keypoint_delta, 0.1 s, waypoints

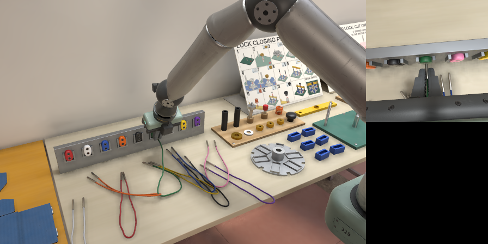R -86 540 867, -23 87 44, 89 0 46, 4. Camera 606, 0 49 87, 100 0 0

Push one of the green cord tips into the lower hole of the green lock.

R496501505504498506496498501
